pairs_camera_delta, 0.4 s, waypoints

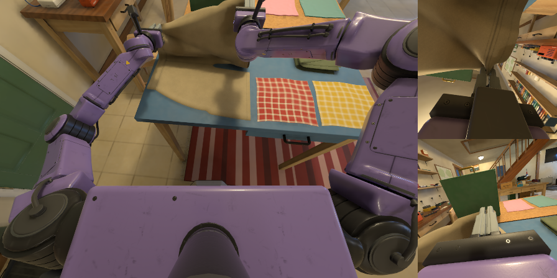R 140 -484 490, 9 -95 31, 100 8 -4, 4. L -220 -472 594, 9 -83 56, -100 -8 4, 10. Base. Head 0 66. Camera 1284, 0 -40 -91

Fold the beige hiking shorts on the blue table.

R: position x=-4 y=+58 z=+18 rotation rx=+0.0 ry=+0.1 rz=+0.1 grip=-3 | L: position x=-3 y=+39 z=+9 grip=-5 | base forward=+0 left=+0 turn_left=+0.0
